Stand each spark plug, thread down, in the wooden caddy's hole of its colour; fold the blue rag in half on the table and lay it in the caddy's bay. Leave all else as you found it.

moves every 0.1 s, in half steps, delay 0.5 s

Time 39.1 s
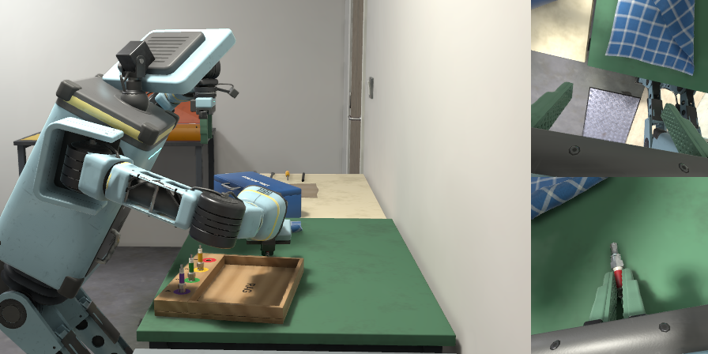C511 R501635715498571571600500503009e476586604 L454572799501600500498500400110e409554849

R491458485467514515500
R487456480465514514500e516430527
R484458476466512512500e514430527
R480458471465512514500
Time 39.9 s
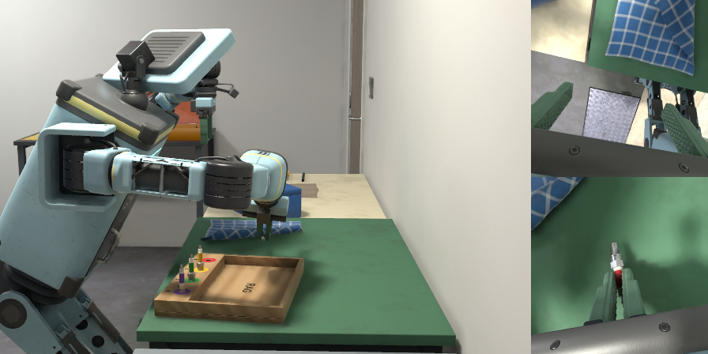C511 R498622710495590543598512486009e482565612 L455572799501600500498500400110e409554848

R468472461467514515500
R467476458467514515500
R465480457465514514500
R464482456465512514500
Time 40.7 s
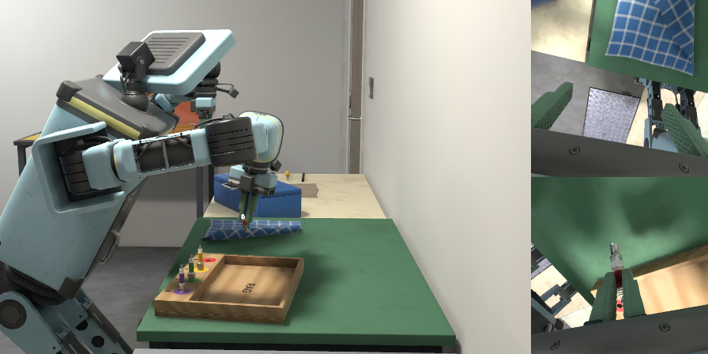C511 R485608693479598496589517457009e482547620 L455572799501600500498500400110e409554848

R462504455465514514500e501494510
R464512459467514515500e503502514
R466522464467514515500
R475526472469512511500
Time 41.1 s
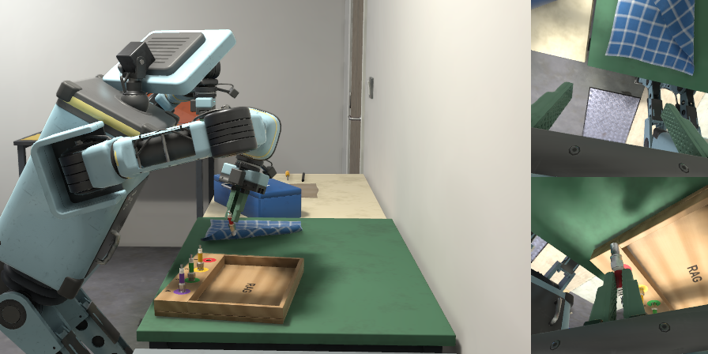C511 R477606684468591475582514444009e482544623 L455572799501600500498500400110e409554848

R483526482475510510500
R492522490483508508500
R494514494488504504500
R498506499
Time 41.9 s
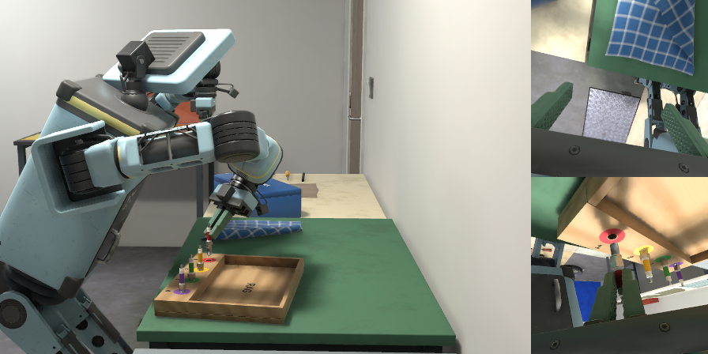C511 R466613672448569449570500429009e484548629 L455572799501600500498500400110e409554849

R498514503
R498520503
R499524502
R500526500
R500522500
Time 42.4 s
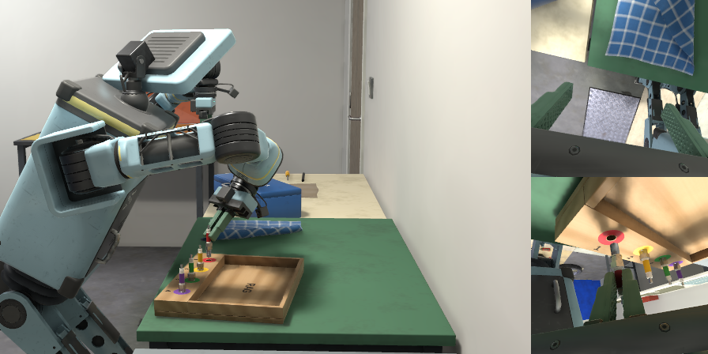C511 R466613672448569449570500429009e484548629 L455572799501600500498500400110e409554849

R500512500
hold
hold
R500500500500502500524
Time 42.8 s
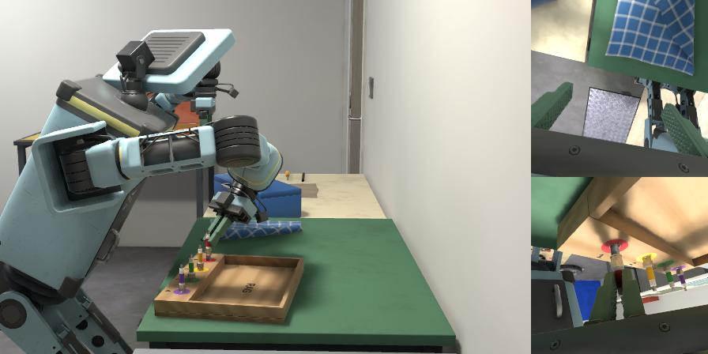C511 R466617673448569449570500429009e485550630 L455572799501600500498500400110e409554849

hold
hold
hold
hold
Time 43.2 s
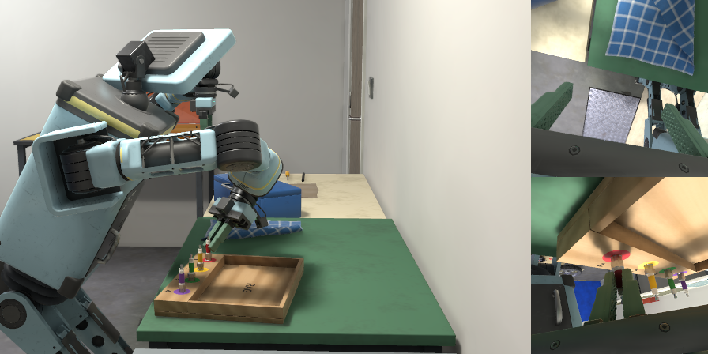C511 R466620673448569449570500429009e485552630 L454572799501600500498500400110e409554849

hold
R504492505504500498500 Le493494500
R507482511508502495500 L502502501500500500490e487488499
R511466524515504491500 L501506503e482488498
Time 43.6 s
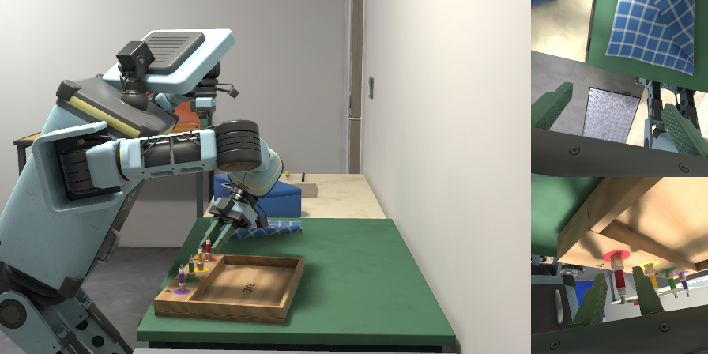C511 R466620673448569449570500428033e485552630 L454572799501600500498500400110e409554849

R515454536524504489500 L501510506497500501486e480492497
R516448550529498488500 L503514507496500500500e468490499
R511452561532494490500 L502524508494500499491e458488495
R504460569534490491500 L502530508494496499500
R500472568536486492500 L500534507494490499492
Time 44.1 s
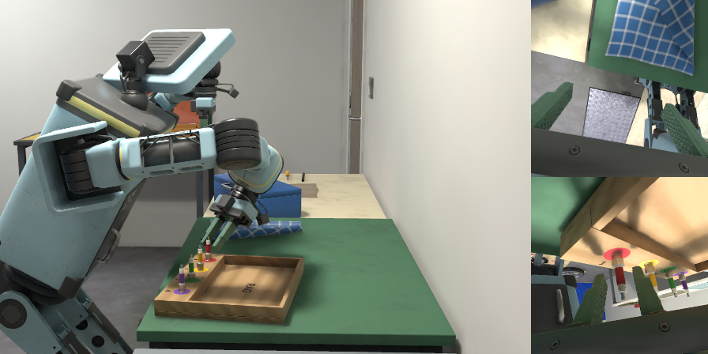C511 R467618674449572453569501428033e484549629 L455572799501600500498500400100e407552848

R495484568534482491500 L501538506493480500500
R493492568531482491500e502498520 L503538507493472500493
R491496567530484490500e502498520 L503538507492466502500
R491500563529486492500e503504518 L501538506493462503494
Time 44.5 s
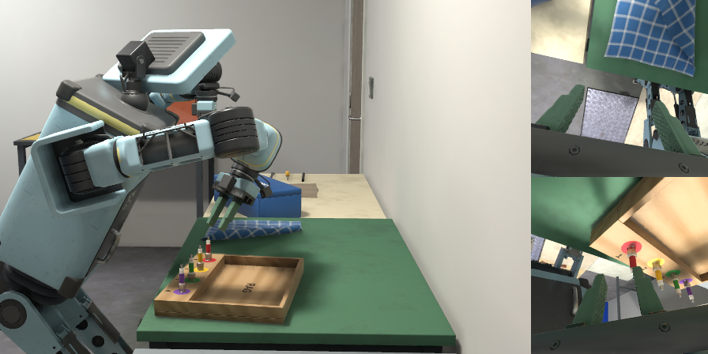C511 R470607686457585469571511430033e483544628 L455576801501600497498497400082e398550847

R489506559527486491500 L502536504493462503500
R488510556525486490500 L502536504493462503494
R488510554524486489500 L502536504493462503500
R488512554524486489500 L501536503492462505495
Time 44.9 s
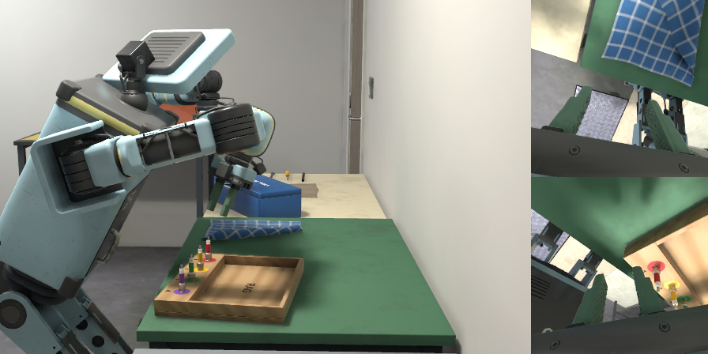C511 R469604701466593486580521444033e483543632 L456584802502600492514492401067e390546845

R487514551522486488500 L501536503492462505500
R487516551522486488500 L502536504492462505494
R486518548521486485500 L501536503491464506500
R487520546521486485500 L501536503491464506494
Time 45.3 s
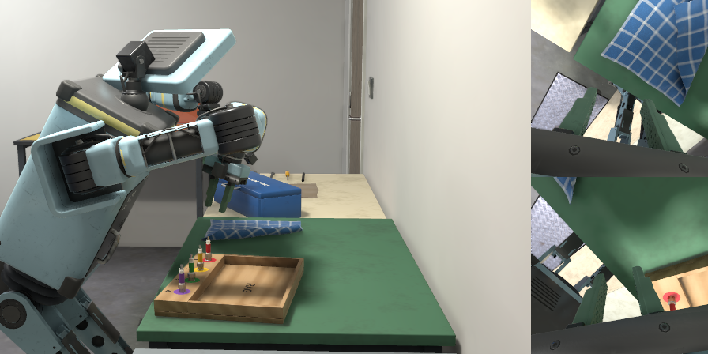C511 R466605713473596501587525458033e484545637 L456593803502599487542487410055e385543843

R487520546520486487500 L501538503491464506500
R487520544518486486500 L502538504493462507496
R488522542518486486500 L502536504493462507500
R488524542518488486500e501504522 L501536503493464507500
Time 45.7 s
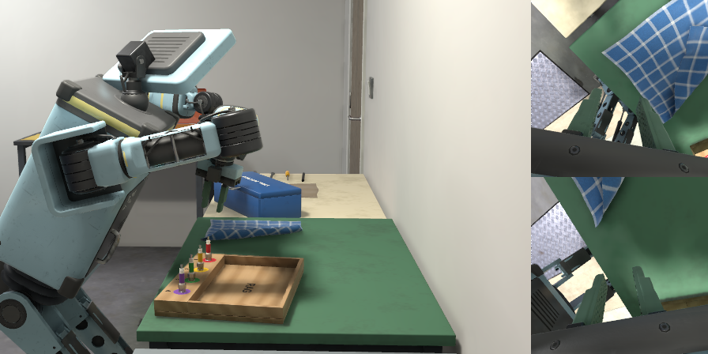C511 R464608725482597515593522472033e485547641 L456601804503598482566484427044e383541842

R487524539517488485500 L501536503492464509500
R489524536517488485500 L502536501492464509500
R489528533516490486500 L502536501492464509500
R491530530514494485500 L500536500492464509500
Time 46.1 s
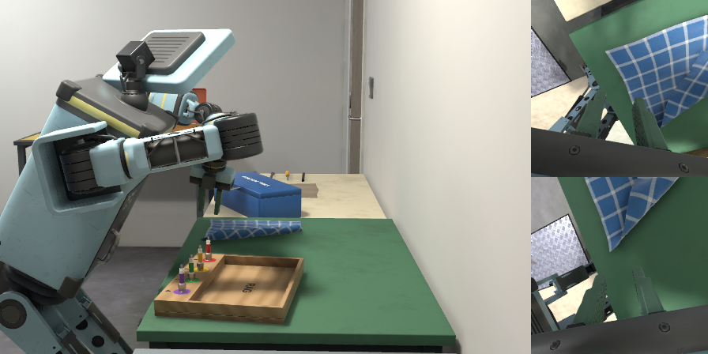C511 R461613734490596527598514485033e485550646 L457609805504597477585485449034e384540842

R493530526514496485500 L500538500492468509500e510512506
R493530522515498488500 L500538500491476506500
R497528517511500493500 L502532501493486503500
R498522511508500495500 L500524500496494502500
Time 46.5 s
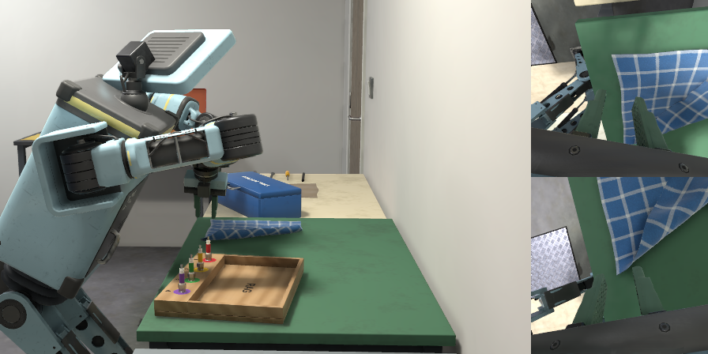C511 R458618743498592538600504495033e485552651 L457617805504596472596488475034e385539842

R500512504505500496500 L501512498497498501500
L500504500
hold
hold
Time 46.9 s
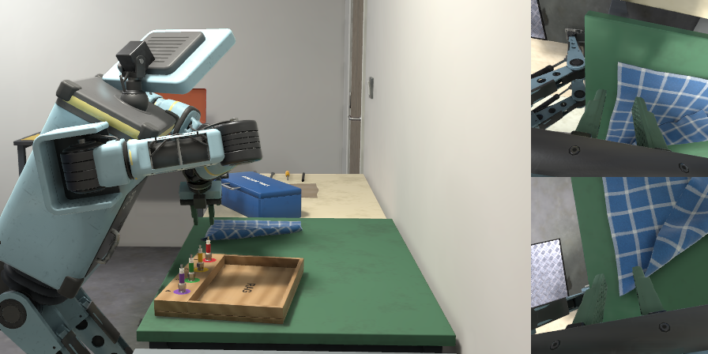C511 R457625748506588548600495498033e485556655 L457625805506594467600493496034e387541843

R501510498 L503510499500500500497
R505520496500500500497 L503522499
R506532494 L504534500
R507538493e501518498 L504540500
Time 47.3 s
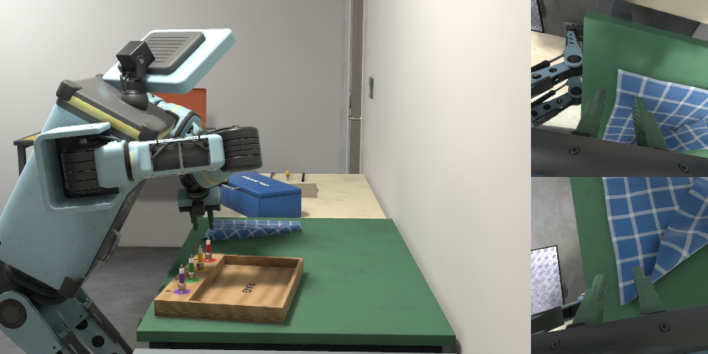C511 R457627749507586550600493498033e485558655 L457628805506594466600493498034e388542844

R505534496 L504534500
R503522499 L501522498
R500512500 L500514500
hold
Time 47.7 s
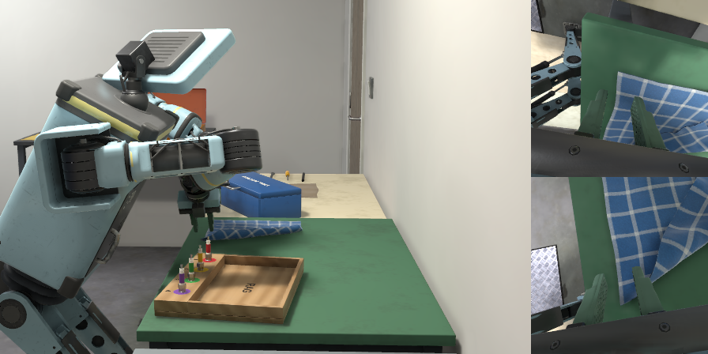C511 R457630749507586550600493498030e485561655 L458631805506594466600493498031e390543845

hold
R502506501 L503510499500500500497
R504504500497502501490 L504506500501500498489
R507504500 L509504501499500497500
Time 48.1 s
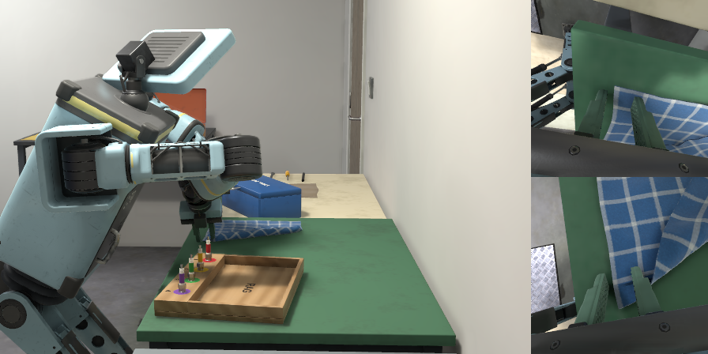C511 R458635748508586551600493498030e485563654 L458635805506594466600493498030e393545846

R512502500500500500487 L510504499499500497490
R513502501 L512504500
R513504501498500499494 L510504499500500500494
R513504499498502499495 L510504499500500500494
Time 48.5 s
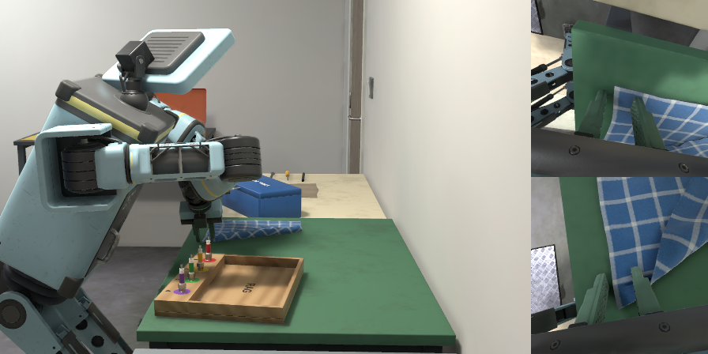C511 R458635748507586551600493497029e485563654 L458635805505594466600494498022e393545846

R510504499 L507504500
R509504501 L509504501
R509504501500500500495 L510506499
R509504501
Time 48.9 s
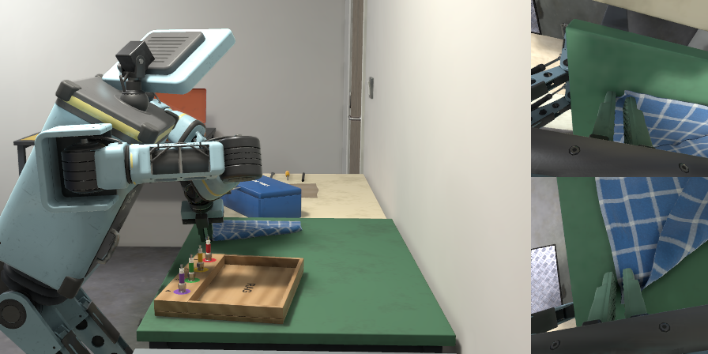C511 R459635748506586550600494498006e485563654 L460635805506594466600493498006e394546846

R506502501 L507502500
R509492501 L512492500
R515478502 L516478501500500500500
R523460500501500503500 L522460499500500504500
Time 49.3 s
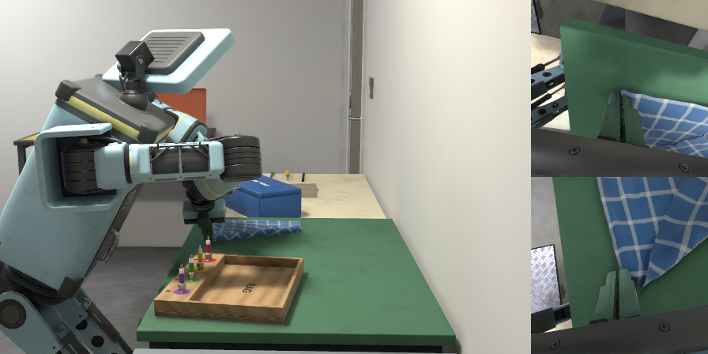C511 R460635748507586550600494497002e486563653 L461635805505594466600494498002e395547846

R526448500500500507500 L526450500500500507500
R526452500499500509500e499464483 L526454500502502508500
R521464501499500509500 L522464499500502507500
R512480500 L512480500500500504500
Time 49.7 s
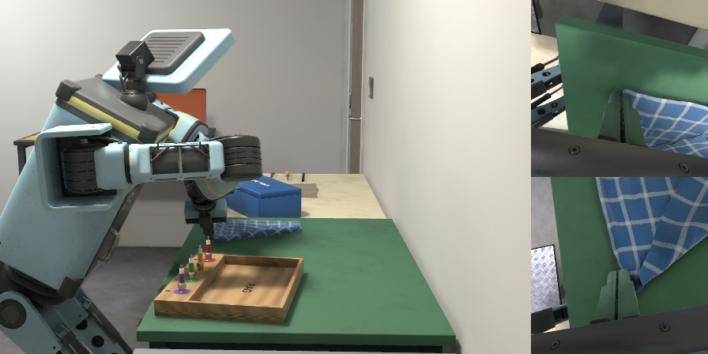C511 R462634748507586550600494497001e486561652 L462634805505594466600493498002e395547846

hold
hold
hold
hold
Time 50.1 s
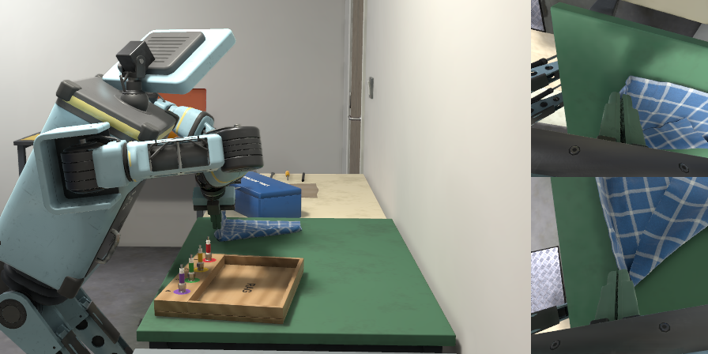C511 R467624748503587550600499497001e486555649 L467624805500594466600499497002e398550847

L500500500
R503496499 L503496499
R510486499 L510488499
R523472498 L522472499
R536456499 L535454501
R548438499 L548438499
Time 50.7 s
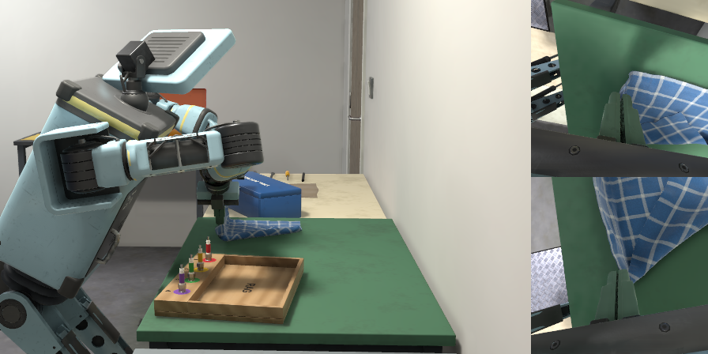C511 R468623748501587550600500497001e486555648 L468623805499594466600500498002e399550847

R558424498 L559426499
R563416497 L564418500
R566416496 L567416499
R568418497 L568418500
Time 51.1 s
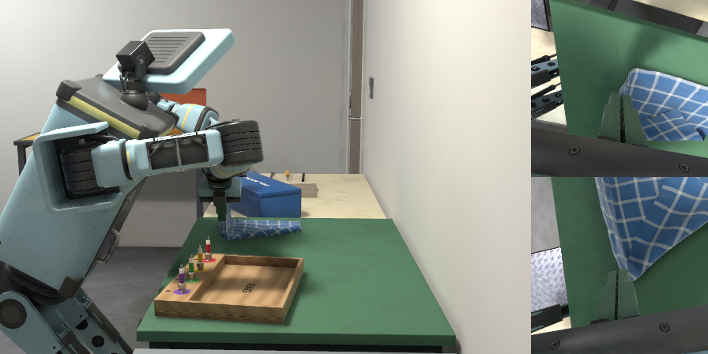C511 R472618748501587550600500497001e485552646 L471618805499594466600500498002e401552848

R571420500 L571418500503502499500e613556478
R572422498 L572422498e613536470
R574424499 L576424496e612508461
R574428499 L575428497e594476462
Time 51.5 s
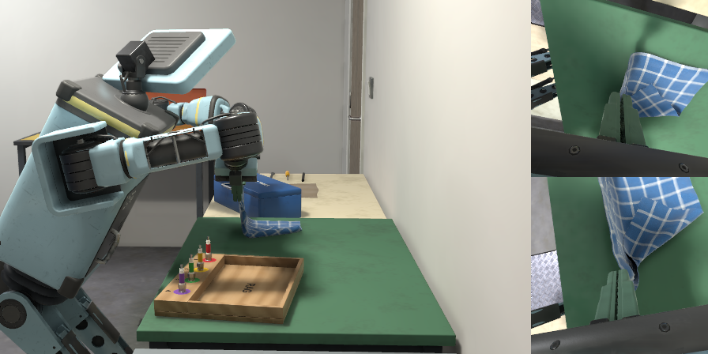C511 R484602747501587550600500497001e485547642 L484602805499594465600500498002e415563849

R569434499 L572434498e573450466
R565442498 L567440499e558440468
R562442499 L560444498e547434470
R555452499 L553452498
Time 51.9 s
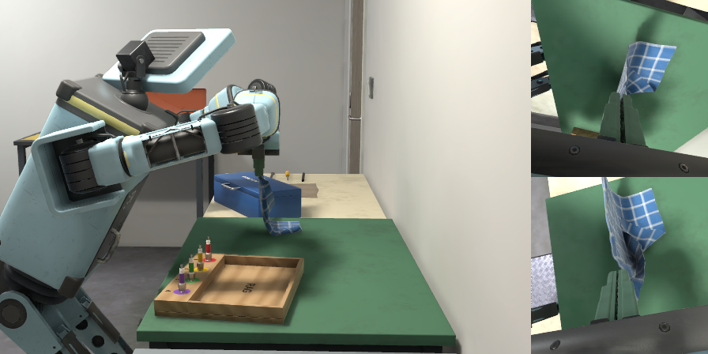C511 R499584746501587550600501497001e484543644 L499585805499594466600500497002e439571843

R538466500 L539464501
R523478500 L525480501
R512492500 L510490499e498476496
R502498501501500498500 L503498499
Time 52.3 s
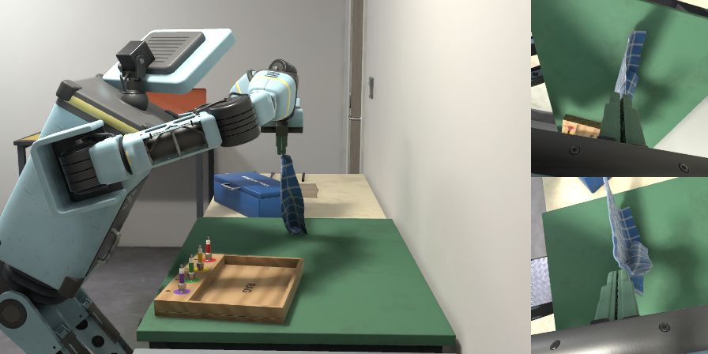C511 R514570746500587550600501498001e482540651 L514570804498594465600501497002e453558835

R500500500
L500502500
hold
hold
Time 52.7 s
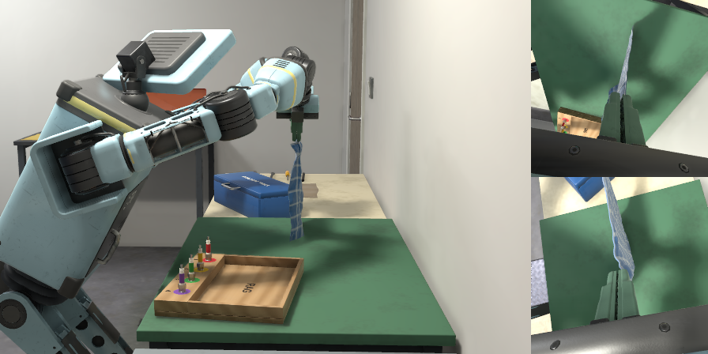C511 R521563746501587550600501498001e480538657 L521564804499594465600500497002e457552831

hold
hold
hold
hold
